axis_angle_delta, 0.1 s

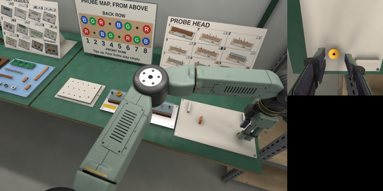R 668 -397 57, 0 0 -100, 100 1 0, 40. Base. Camera 280 -122 621, 60 20 -77, 30 -95 -1

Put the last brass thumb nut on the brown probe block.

position: 0.0 0.0 -0.1; rotation: -0.22 -0.14 0.97 0.2
base: 0.0 0.0 0.0
